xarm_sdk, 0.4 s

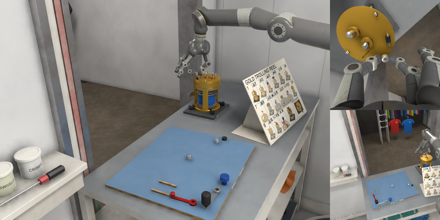R 870 -90 1007, 13 -4 -99, 73 68 7, 16, tips 0 -21 175, 30 95 176, 0 19 178, -30 97 175. Base. Camera 98 1320 1522, 52 -75 -41, -83 -56 -4
arm.set_servo_cartesian([870.4, -90.4, 1007.1, 176.1, 6.8, 132.7])
arm.set_gripper_position(91)
arm.move_thumb(0.0, -20.7, 175.0)
arm.move_index(30.3, 94.9, 176.0)
arm.move_middle(0.0, 18.9, 178.0)
arm.move_ring(-30.3, 97.3, 175.4)
base.move(0.0, 0.0, 0.0)

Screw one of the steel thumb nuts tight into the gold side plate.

arm.set_servo_cartesian([870.7, -89.6, 1005.9, 176.1, 7.3, 143.1])
arm.set_gripper_position(130)
arm.move_thumb(0.0, -24.7, 175.1)
arm.move_index(30.3, 98.1, 175.0)
arm.move_middle(0.0, 22.6, 178.3)
arm.move_ring(-30.3, 99.8, 174.4)
